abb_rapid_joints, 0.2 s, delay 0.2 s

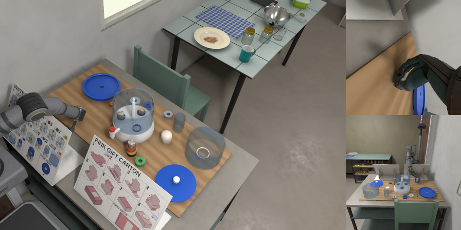R joints 22 61 21 89 56 30 -162, 564 60 30, 44 0 -90, 0 100 0, 26, tips 13 20 104, 20 59 105, 6 59 105. Torso joints 580. Base. Camera -43 -874 1317, 57 34 -75, 62 -78 11
MoveAbsJ [22.4,61.1,20.7,89.0,55.7,29.5,-161.9], vmax, fine, tool0;
g_MoveTo 26.2;
Set_thumb [12.9,19.8,104.3];
Set_index [19.9,58.7,105.2];
Set_middle [5.7,58.5,104.9];
Set_torso [579.7];
Set_base [0.0,0.0,0.0];

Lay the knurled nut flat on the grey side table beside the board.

MoveAbsJ [23.6,47.3,21.6,98.3,57.1,28.9,-154.8], vmax, fine, tool0;
g_MoveTo 11.2;
Set_thumb [13.8,32.5,101.5];
Set_index [18.9,51.4,103.4];
Set_middle [5.3,52.6,103.1];
